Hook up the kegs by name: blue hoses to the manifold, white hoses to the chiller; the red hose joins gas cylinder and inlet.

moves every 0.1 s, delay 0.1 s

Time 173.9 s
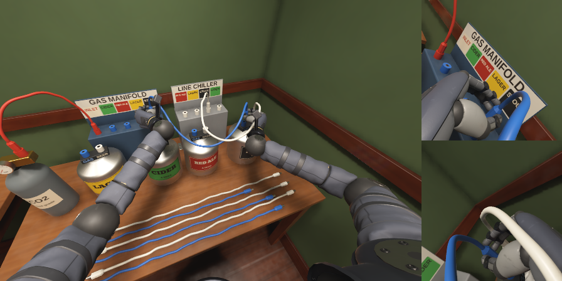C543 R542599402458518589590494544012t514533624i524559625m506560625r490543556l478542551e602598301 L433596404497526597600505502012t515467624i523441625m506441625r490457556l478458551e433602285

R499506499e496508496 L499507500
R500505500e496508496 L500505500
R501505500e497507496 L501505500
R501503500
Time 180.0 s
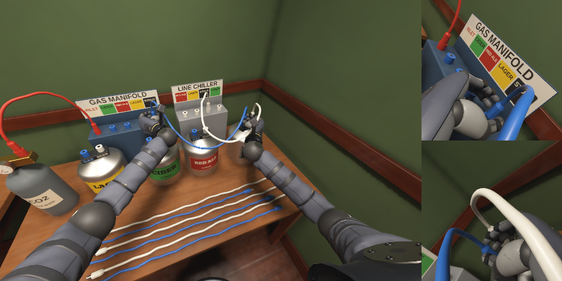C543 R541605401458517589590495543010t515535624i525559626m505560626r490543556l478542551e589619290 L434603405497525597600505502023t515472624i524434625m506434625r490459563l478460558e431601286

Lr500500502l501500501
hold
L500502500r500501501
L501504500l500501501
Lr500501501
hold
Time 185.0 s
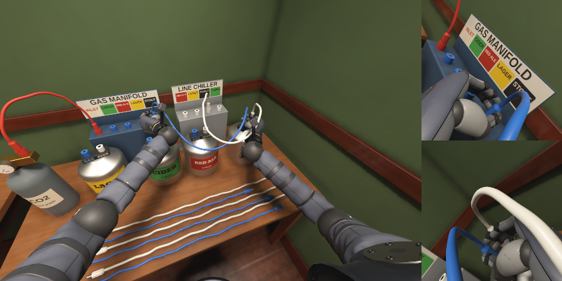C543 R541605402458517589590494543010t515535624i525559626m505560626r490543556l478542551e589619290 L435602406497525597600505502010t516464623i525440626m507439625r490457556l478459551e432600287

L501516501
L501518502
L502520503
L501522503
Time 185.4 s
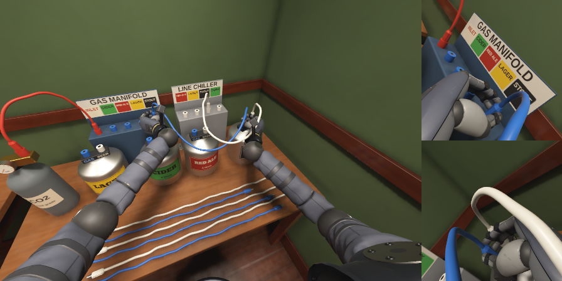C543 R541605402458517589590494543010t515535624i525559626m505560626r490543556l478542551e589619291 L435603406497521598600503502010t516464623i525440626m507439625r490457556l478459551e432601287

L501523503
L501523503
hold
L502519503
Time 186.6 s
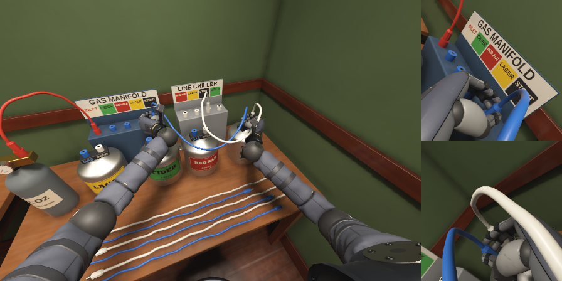C543 R541605401458517589590495543010t515535624i525559626m505560626r490543556l478542551e589619289 L434603405497524597600502502010t515464623i525439626m506438625r490457556l478459551e431601286

R499501500t507548470i493470486m499472484
hold
Rt507548469
R499500500500499500500t507549469i493470485
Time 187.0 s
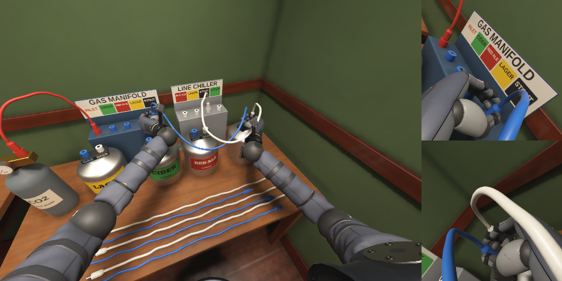C543 R541605401458517589590495543010t516535624i525559627m506560626r490543556l478542551e589619289 L434603405498524597600502502010t514464623i525440626m506438625r490457556l478459551e431601286

Rt507547471i493471485m498473484 Lt508456474i494526488m499526486
R500500500t504534483i496481491m499482490r500498502l500500501 L500496499t505469486i496517493m499518491r500501502l501501501
R500498499t501509497i498497497m500497497r500496505l501498506 L500494498t502493497i498503498m500504497r500502506l501502505
R501493497499499498500t499494500i499506499m499506499r500499506l501498505 L500491495499501501500t502507501i500494500m501496500r500502509l501502508
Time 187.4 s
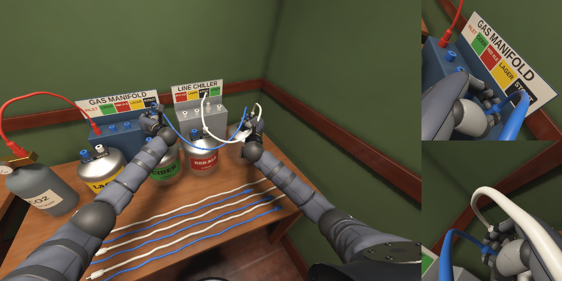C543 R541606401458517589590495544010t516535624i526559627m507560626r490543556l478542551e589619289 L434603405498524597600502502010t513464623i525441625m505439626r490458556l478459551e431601286

R505485493498499495500t499493500i499506499m499506499r500499505l500499503 L499485491496502501500t503508501i500493500m502495500
R511473488497498492500t500492501i499506500m499505500l500500502 L496478483491504503500t503508501i500493500r500500504
R515468486495496488500t500496500i499503500m500502500r500500502e531475504 L492474477488506504500t500504501i500497500m501498500r500500502l500500502
R518467486494494486500t500499500i499500500r500500502l500500502e538467504 L487474474486507505500t500501500i500500501l500500501
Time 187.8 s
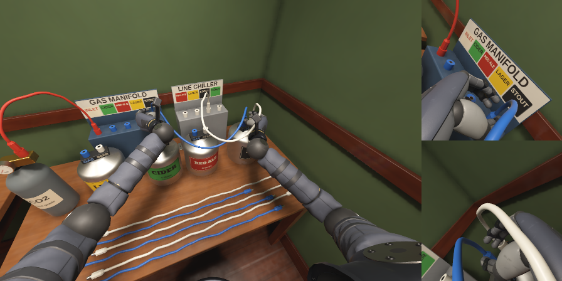C543 R543600399457523587588490546023t515528624i525566625m506566625r490540563l479540557e594615290 L434596401500530595600504498023t515472624i524434625m506434625r490460565l479461559e426601284

R521470486493494485500t500501500m500499500r500500502l500500502e539464500 L485478471486507506500t499499500i500501500e467495490
R525474486493494485500r500500502e539461496 L484484468486507507500i500501500m500501500e466495488
R527478485493493485500e540456490 L483490466485508507500e467496485
R528484484493493485500e540452484 L483497464485508506500e469498482
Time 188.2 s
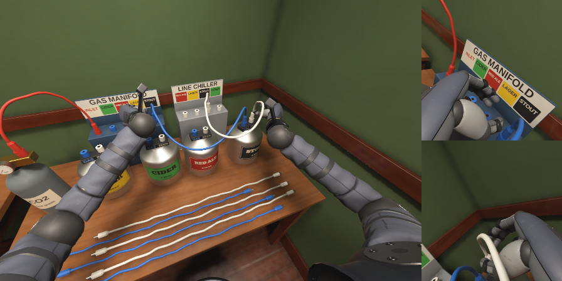C543 R553587392457541581580476555024t515527624i524566625m506566625r490540565l478540559e611600290 L428587388506549587598511486024t515472624i524435625m507434625r490460566l479461560e412600280

R529488483493493485500 L483503463486508506500e469499478
R529494483493493485500 L483508463487508507500e470500476
R528499483493493486500 L484511463488508507500e472500474
R523503485494493487500e519404479 L486514465489507506500e475500474
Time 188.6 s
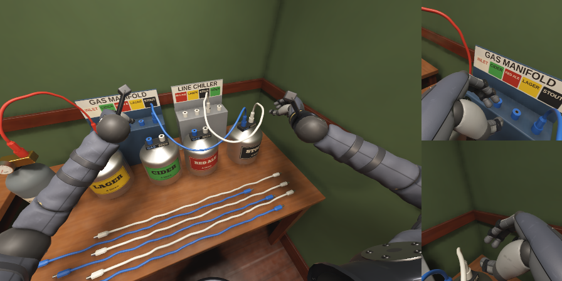C543 R566583385460558571567465566023t515528624i524566625m506566625r490540566l478540559e628576281 L421588371510567574594517471023t515472624i524434625m506435625r490460566l479461560e399599271

R520505486494493488500e505405485 L488514468490506505500e478499476
R521510485494493487500 L488518467490507505500
R524514484494492486500 L488521465489508506500
R524519483493491486500 L489523463489508507500
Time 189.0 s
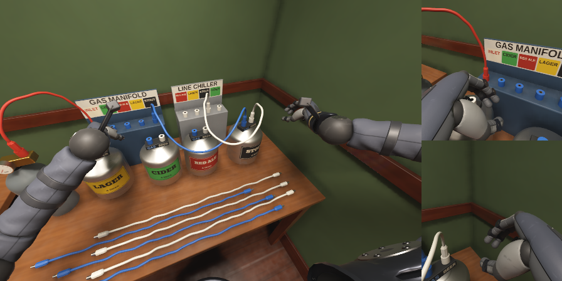C543 R576586378466571561552460576023t515528624i524566625m506566625r490540566l478540559e632539274 L416595356511578561589519459023t515472624i524434625m506435625r490460566l479461560e389599259

R522522484493491486500 L490524462489508507500
R518526485493492486500 L490526463490508506500e480493464
R515530487493491486500 L491527464490508506500e480490463
R511533488493491486500 L491528464490508507500
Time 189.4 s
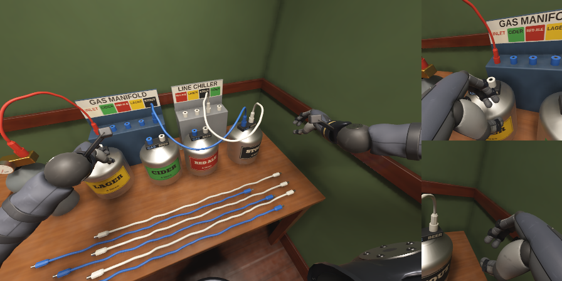C543 R585596370475583549532459585023t515528624i524566625m506566625r490540566l478540559e629526269 L411606339509588547581520445023t515472624i524434625m506435625r490460566l479461560e379598243

R509535489493491487500 L492529465490508507500
R506537491493491487500e499506512 L493530466490509506500
R503539493493491487500e499510516 L493531466490509506500
R499540495493490487500e500515517 L492532467490509507500
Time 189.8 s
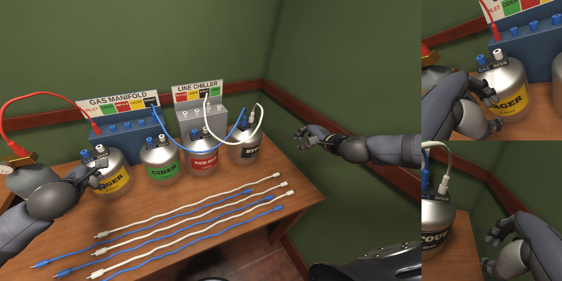C543 R590612365487592537512464593023t515528624i524566625m506566625r490540566l478540559e629528272 L407619323505595532571519432023t515472624i524434625m506435625r490460566l479461560e373593228

R496541497494490488500e499519520 L493532468491509507500
R494540498494491489500e498521521 L495531471491509507500
R493538499494492489500e498525520 L495530474491509507500
R492535501494492490500e497526519 L496528478492509506500
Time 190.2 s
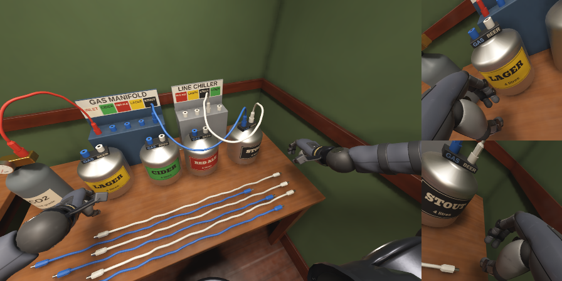C543 R589628363498596528494472596023t515528624i524566625m506566625r490540566l478540559e628535281 L405631310499598520561516422023t515472624i524434625m506435625r490460566l479461560e370586216

R493533501495493490500e495521519 L496527482492509506500
R494530501495493491500e489512524 L497526485492508506500
R493528502495493492500e483504530 L498524488493508505500
R492527502495493492500e479501533 L499524491493508505500
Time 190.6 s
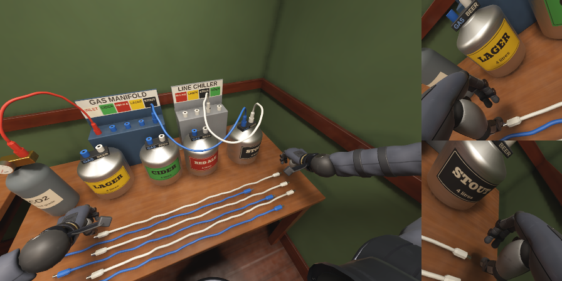C543 R587643363511597521479482596023t515528624i524566625m506566625r490540566l478540559e625544290 L402644300491599508548511413023t515472624i524434625m506435625r490460566l479461560e369584211

R494522501496494493500e482501526 L499521495494506505500
R497514501498496496500e488502516 L500514498496504503500
R499506500499498498500e495501507 L500506499498502502500
R500502499e498500503
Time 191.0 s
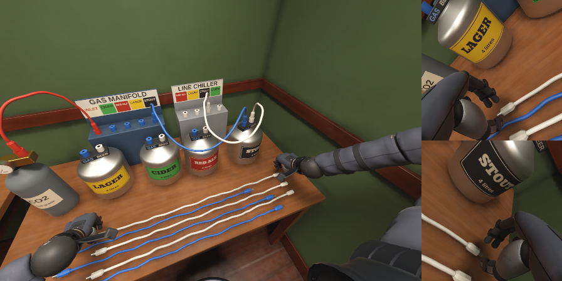C543 R585653364520597516468491594023t515528624i524566625m506566625r490540566l478540559e618544301 L402654296484599499538505408023t515472624i524434625m506435625r490460566l479461560e370586211

hold
hold
hold
L500500500
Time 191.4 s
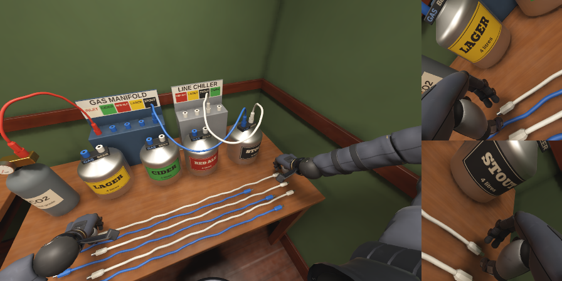C543 R584655364521597515468492594023t515528624i524566625m506566625r490540566l478540559e617545302 L402655296483599499537505407023t515472624i524434625m506435625r490460566l479461560e370587212

hold
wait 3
Re506506494
Re510511489
Re509510490 L501500500
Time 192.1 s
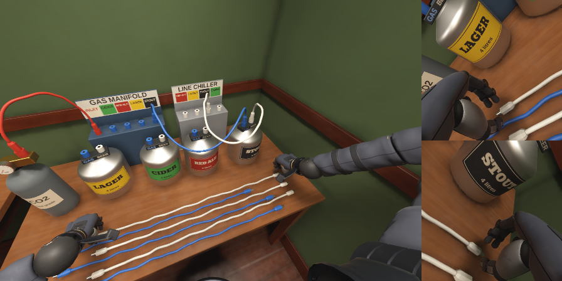C543 R584655364521597515468492594023t515528624i524566625m506566625r490540566l478540559e618546301 L402655296483599499537505407023t515472624i524434625m506435625r490460566l479461560e370587212

hold
hold
hold
hold
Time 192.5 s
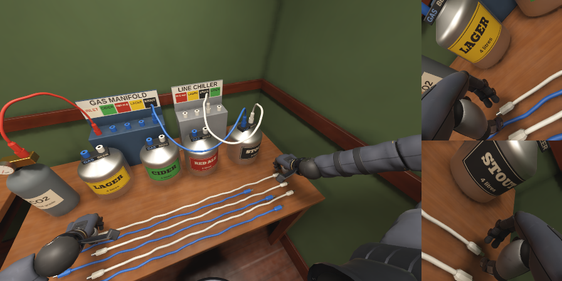C543 R584655364521597515468492594023t515528624i524566625m506566625r490540566l478540559e620548298 L402655296483599499537505407023t515472624i524434625m506435625r490460566l479461560e370588212

hold
R501499500
R504498501500500499500
R510495502501501498500e506503491
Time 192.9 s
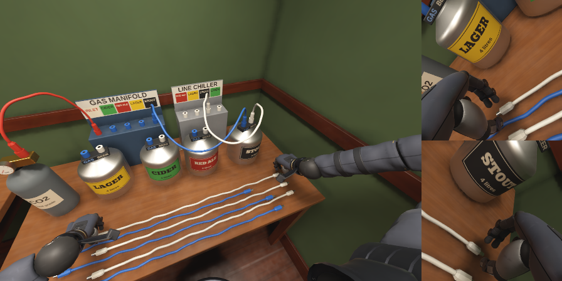C543 R585655364521597515468492594023t515528624i524566625m506566625r490540566l478540559e621548298 L402655296483599499537505407023t515472624i524434625m506435625r490460566l479461560e370588212

R517492503502502496500e511504484
R525489503503502494500e511504483 L500499500
R531487503503503493500e513504479
R534488501502504493500e515510473
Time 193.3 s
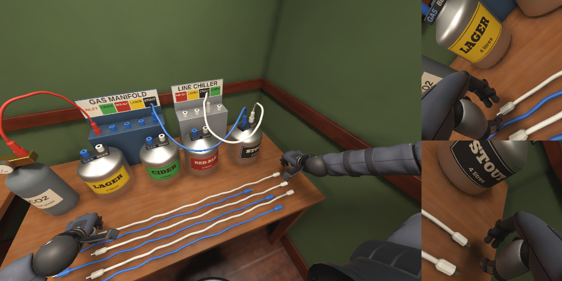C543 R592650365527595517469491595023t515528624i524566625m506566625r490540566l478540559e624548293 L402654296483599499537505407023t515472624i524434625m506435625r490460566l479461560e370587212

R535490498502504492500e516516468
R532493494500504493500e515523466
R527498491498503495500e513528466
R518504490497502497500e508536466
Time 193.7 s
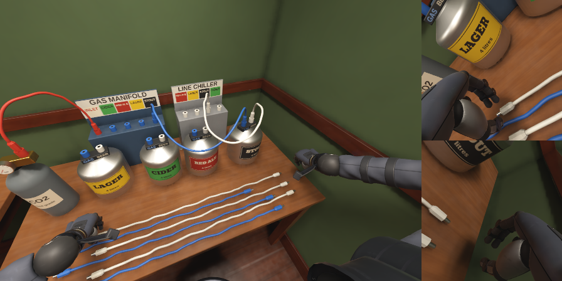C543 R608646364538591517475493596023t515528624i524566625m506566625r490540566l478540559e631556279 L402654296483599499537505407023t515472624i524434625m506435625r490460566l479461560e370587212

R507510490497500499500e504542469
R493512493497498501500e498548474
R485513495497498503500e492552478
R476511500499498506500e486552485
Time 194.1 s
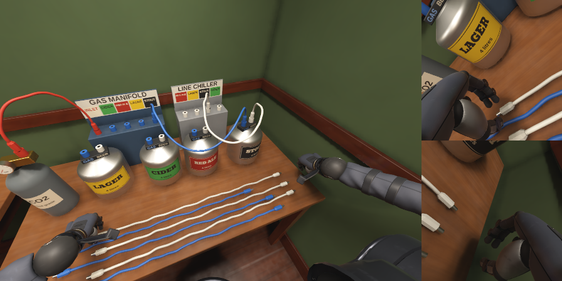C543 R611650360539591513475497597023t515528624i524566625m506566625r490540566l478540559e633573266 L402654296483599499537505407023t515472624i524434625m506435625r490460566l479461560e370587212

R471508503500498507500e483548489
R469505505500498507500e480544494
R469503506501497506500e479539497
R470502506501497506500e480532500
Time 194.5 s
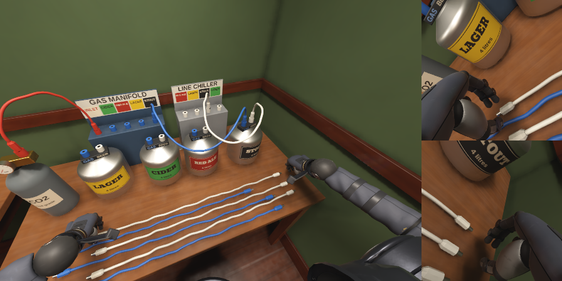C543 R598654361529595512472496596023t515528624i524566625m506566625r490540566l478540559e626595261 L402654296483599499537505407023t515472624i524434625m506435625r490460566l479461560e370587212

R473501505501497505500e482526502
R479499505501497504500e485519502
R486499503e490512502
R493499501500499501500e495506501
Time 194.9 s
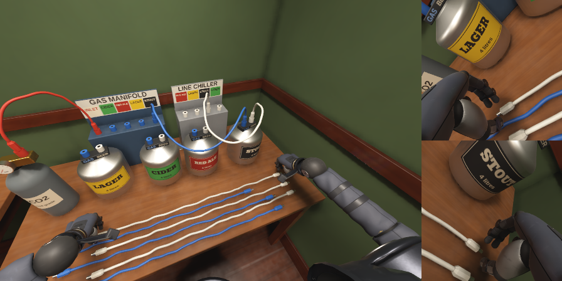C543 R586654364521597515468492594023t515528624i524566625m506566625r490540566l478540559e618606261 L402654296483599499537505407023t515472624i524434625m506435625r490460566l479461560e370587212

hold
hold
R499504504 L498504504500501500500
R498510508 L497509508500502500500
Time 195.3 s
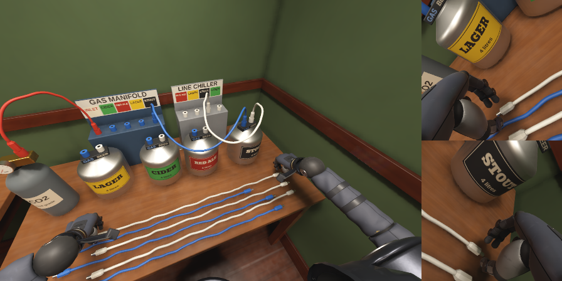C543 R584654364521597515467492594023t515528624i524566625m506566625r490540566l478540559e617608262 L402654296483599499537505407023t515472624i524434625m506435625r490460566l479461560e370587212

R497517511500499500500 L496516511500502500500
R497521511500498500500 L495521512500502500500
R498521507 L497520508
R499516503 L499516503500501500500
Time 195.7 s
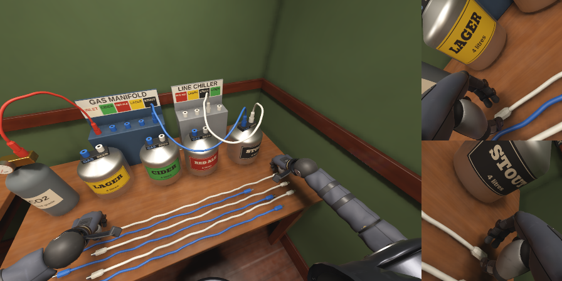C543 R583662368520597515466493594023t515528624i524566625m506566625r490540566l478540559e614611265 L400662301483599499534505406023t515472624i524434625m506435625r490460566l479461560e372591214

R500511500 L500512500
R500509499 L500509500
R500507500 L500506500
R500504500 L500504500
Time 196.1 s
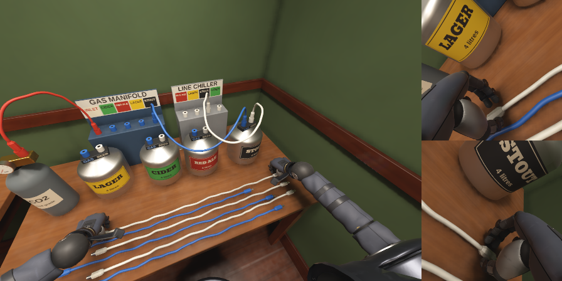C543 R583667369520597515466492594023t515528624i524566625m506566625r490540566l478540559e611613265 L400667302483599499534505406023t515472624i524434625m506435625r490460566l479461560e373594215

R500502500
hold
hold
Rt501505500i500495500m500496500 Lt500495500i500505500m500505500
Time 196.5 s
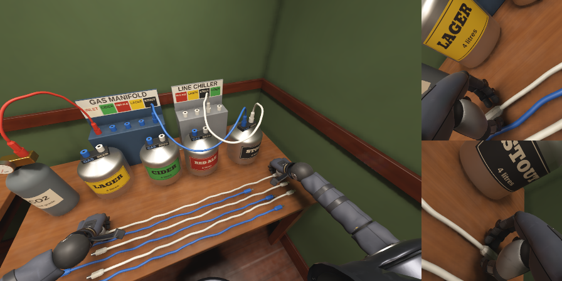C543 R583667369520597515466492594023t514528624i524566625m506566625r490540566l478540559e611613265 L400667302483599499534505406023t515472624i524434625m506435625r490460566l479461560e373594215

hold
Rt501505500i500495500m500495500 Li500505500m500505500
Rt500505500i500495500m500495500 Lt500501500i500506500m500501500
Rt501500500i500500499m500495500 Lt501495499i499502499m500502499
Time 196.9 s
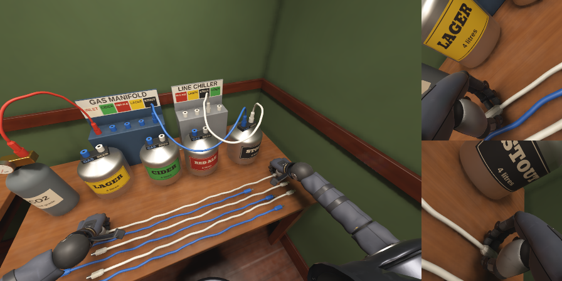C543 R583667369520597515466492594016t515531625i524561626m506561625r490540566l478540559e611613265 L400667302483599499534505406016t515469625i524439626m507439626r490460566l479461560e373594215

Rt501507498i499497499m500498499 Lt501487496i499504498m499506497r500500498l500500498
Rt502515495i499494498m500496497r500500497l501500498 Lt502482494i498506497m499507496r500500497l501500497
Rt502522492i498490497m500493496 Lt501486496i499506498m500506498
Rm500492496r500500497l501500497 Li499507498m500506498r500500497l501499497
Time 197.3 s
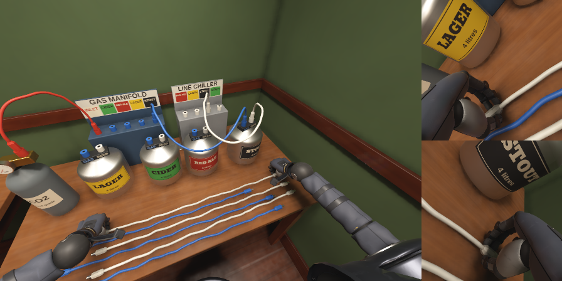C543 R583668369520597515466493594013t515533624i524561625m506560625r490540564l479540558e611613265 L400667302483599499534505406013t515467624i524439625m506440625r490460564l479461557e373594215

Rt502519494m499491496r500500497 Lr500500497
Rt502513496i499492497m499493497l500500498 Ll500500498
Rr500500497l500500498 Lr500500497l500500498
Ri499492498r500500497l500500498
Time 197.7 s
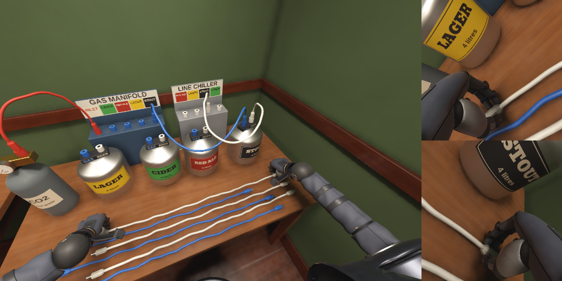C543 R583668369520597515466492594013t515533624i523561625m506560625r490540561l479540556e611613265 L400667302483599499534505406013t515467624i524439625m506440625r491460561l479460555e373594215

Rl500501498 Lr499499497l500499498
Rr500501497l500501498
R500499500501500501500t502515495l500501498 L500499500501500500500t501486495i498508497m500507497l500499498
R500494500501501503500i499491497 L501496501502498499500t501485495r500499499
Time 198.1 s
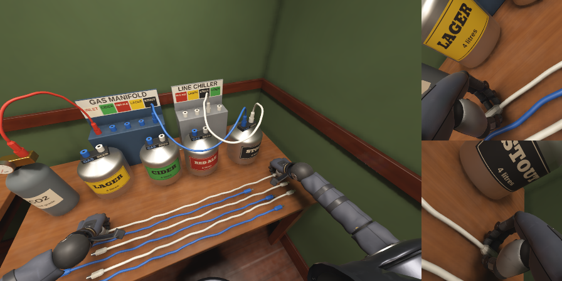C543 R583668369520597515466492594013t515533624i524561626m506560625r491541558l479541553e611613265 L400667302483599499534505406013t515467624i524440625m506440625r490459558l479459552e373594215

R500486500502503505500r499501499l500501499 L502491501504496499500r500499499l500499499
R503474501504505507500l500501499 L504485503507494498500r500499499
R506464503505506510500 L505481505509493497500
R510458506506507511500r500502499 L503478507511491497500e500499499
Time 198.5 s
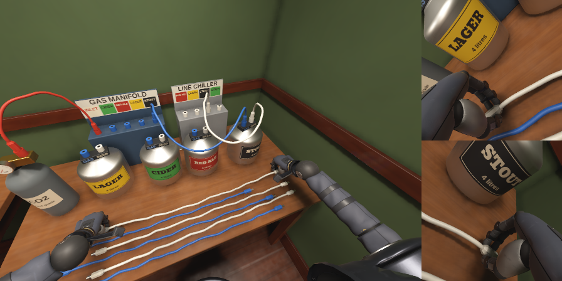C543 R584659369512597519472485595013t515533624i524560626m506560625r490542556l478542551e613612263 L401662303486599506540512409013t515467624i524440625m507440625r490458556l478458551e373594213

R512456508505507512500 L502478508511490497500
R512454509505507512500 L501479510511491497500
R511454510505507511500 L501480511511491497500
R511454512505507510500t502517494i498490496m500492496 L499480511512490497500t501484494i499509497m499508496r500499499
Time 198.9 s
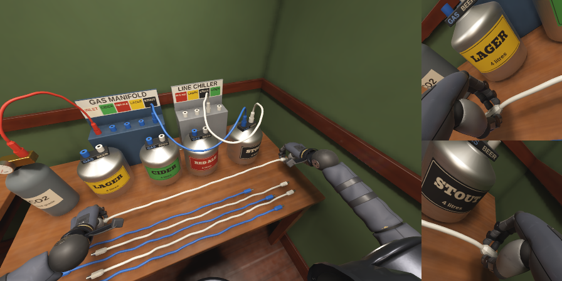C543 R587642372499597525484475595013t515533624i524560626m506560625r490543556l478542551e617608261 L402654307488597519552523417013t515467624i524440625m507440625r490458556l478458551e373594213

R510454513505507511500t502520493i498489496m500491496 L497480511512490497500t501481494i499510497m499509496
R508455514505508511500t501522492i497489496m499490496 L496481512511490497500t501479492i498511496m499510495
R506454515505508511500t501523492 L494481512511490497500t501478492m499510496
R500456515505507512500i499495498m500496499 L496480512511491497500
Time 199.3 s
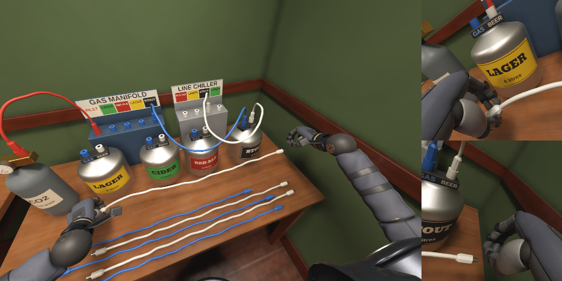C543 R590620379485593534501465594000t516546620i523554623m506553622r490543556l478542551e618606264 L401644313489593536566534433012t514467624i524440625m506440625r490457556l478458551e375598214

R496457515505507512500t499488504i501505502m501506503r500499502l500499502 L497479512511491497500e504506506
R492458515505508512500t499493504i501501502m501501503r500497510l501497509 L496478512512491496500e504506507
R488460516505508512500t499496503i501499501r500497510 L496479512512491496500e505508506
R485465515505507511500t500502501i500496500m500497501 L496481510511492496500e505508506
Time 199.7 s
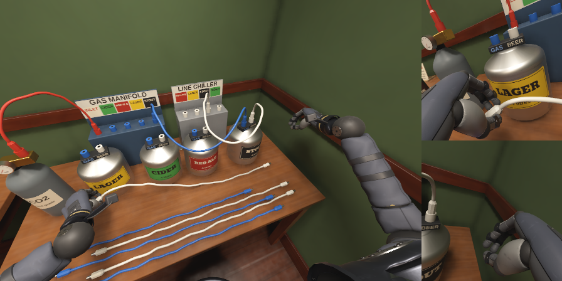C543 R588601386472586543519461590002t515539624i523556625m506555625r490541562l479539556e616605272 L400635319488586550576540449012t514467624i524441625m506440625r490457556l478458551e377601216

R490480509503504506500t500504500i500495500m500496500 L497489506506495498500
R497495502t501504499i500498499m500498499
Rt502513495i499494497m499494497r500501498l500500498
R500500499t503521491i498490496m499490495r500500497
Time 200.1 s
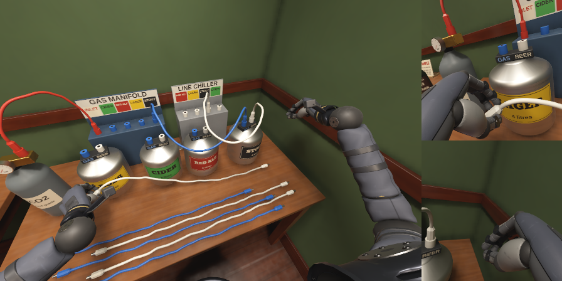C543 R584593389468582548526459587000t515542624i524552625m506552625r490540566l479539560e613606279 L399630321487582556580542457012t514467624i524441625m506440625r490457556l478458551e379603217

Rt502516493i498492497m499492496r500500497l501500497
Rt501506498i499497499m500497499r500500497l501501497
Rt500501500i499500500m500499500r500500497
R501499500t500501500m500500501r500500497l500500498
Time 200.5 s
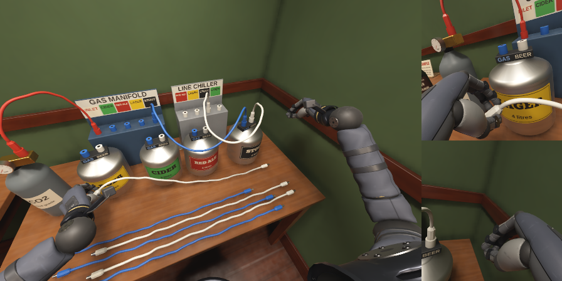C543 R584593389468582548526459587000t515544623i524551625m506551625r490540562l479540556e613606279 L399630321487582556580542457012t514467624i524441625m506440625r490457556l478458551e379603217

Rt500501499m500499500r500501498l500500498
Rt500502499m500499499l500501499
hold
R501502499t500501500i499500500m500501500r500500501l500500501
R502504497499499499500t500494500i500506500m500507500r500500502l501499502
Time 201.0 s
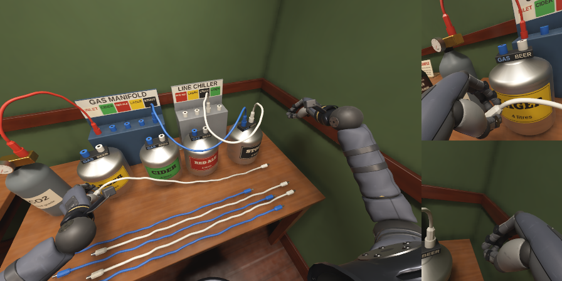C543 R584593389468582548526459587000t515543623i524552625m506551625r490541559l479540554e613606279 L399630321487582556580542457012t514467624i524441625m506440625r490457556l478458551e378603217

R504511494498497496500t500487501i500512500m500512500r500498503l501498503
R506519492497494492500t500486501i501512500m500512500r500498504l500499503
R507526490496492489500l500499502
R507531489496491488500l500500502
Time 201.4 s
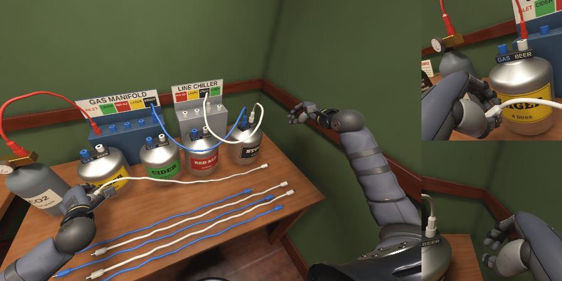C543 R586598387471585544519460590016t515532624i524562625m506562625r491539563l479539557e615605276 L399631321487582556580542457012t514467624i524441625m506440625r490457556l478458551e378603217

R506536488496491488500i500501500r500501501
R505539488496492489500
R504540489495492489500r500501501l500500501
R502540490495492489500
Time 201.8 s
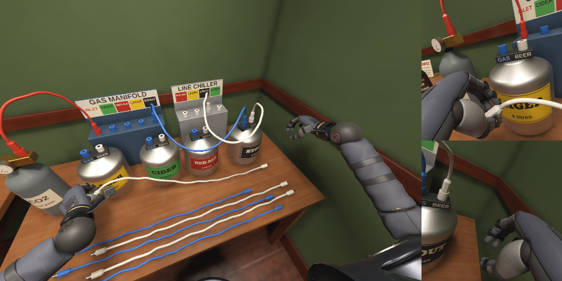C543 R589614382482592536500464593023t515528625i524566625m506565625r491540565l479539559e618604269 L399630321487582556580542457012t514467624i524441625m506440625r490457556l478458551e378603217

R499540490496493489500
R496541491496493489500 Lt504478492
R491540493495492489500
R487538496495492488500
